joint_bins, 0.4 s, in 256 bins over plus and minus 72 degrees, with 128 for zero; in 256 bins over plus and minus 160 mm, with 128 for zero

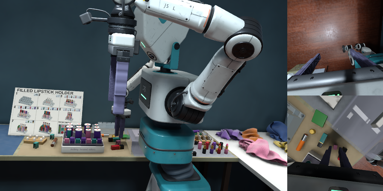R joints 41 123 -85 129 87 -45 157, 166 -497 846, 1 1 -100, -52 86 0, 30. L joints 13 136 9 100 140 -102 14, 306 398 1242, 0 0 -100, 0 -100 0, 128. Torso joints 375. Base. Camera 385 1074 1390, -21 -96 -18, -98 20 9

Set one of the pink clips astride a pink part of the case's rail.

128 128 127 128 128 129 129 60 128 128 128 128 128 128 128 255 128 128 128 128
